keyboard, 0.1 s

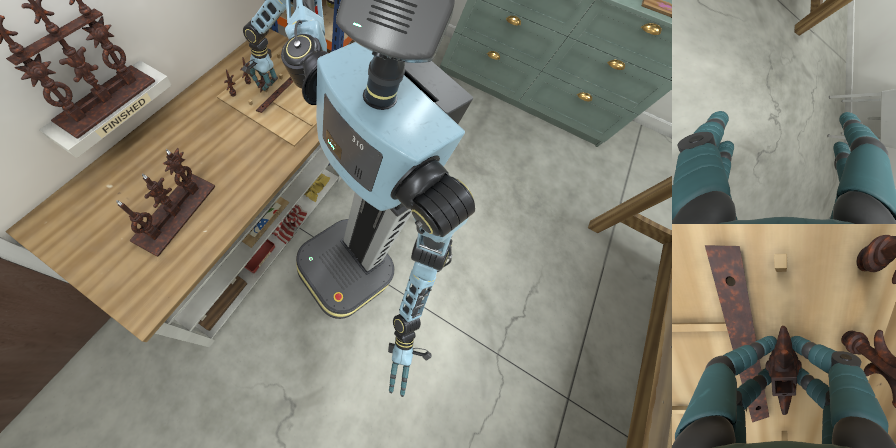R -224 940 1063, 0 100 0, -81 0 58, 11, tips 19 -14 129, 19 13 130, -19 14 130, -19 -15 130. L 307 1208 -8, 2 70 -72, -38 -66 -65, 112, tips 19 66 131, 19 -66 131, -19 -66 131, -19 66 131. Base. Camera 1827, 6 90 43, 100 -7 0

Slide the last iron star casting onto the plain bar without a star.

R> a9 r11 s10 j1 x11
